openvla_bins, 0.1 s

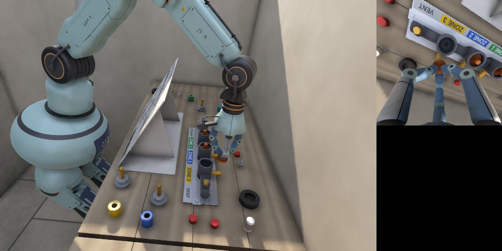R 108 84 670, -8 85 53, 13 -52 85, 7, tips 0 -12 146, 10 6 146, -9 5 146. Base. Camera 521, 8 -84 -53

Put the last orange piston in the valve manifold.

118 129 128 128 128 128 0 128 128 128 127 127 128 128 127 128 128 128 128
